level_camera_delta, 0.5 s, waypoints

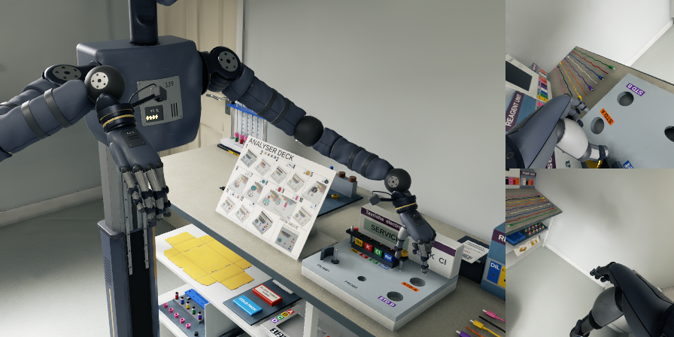R -182 435 875, 0 100 0, 65 0 -76, 96, tips 15 -12 123, 21 106 124, 4 106 125, -13 107 122, -28 104 102. L 462 785 1247, 0 100 0, -51 0 86, 50, tips 22 -4 125, 15 -94 125, 6 -44 74, -10 -40 66, -21 -39 60. Base. Camera 894, 1 39 92, 100 -3 0

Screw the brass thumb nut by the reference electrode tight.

R500500501t500500500 L518500514500500500509t490509498i500500500m500500500r500500499l500500500 B500500501
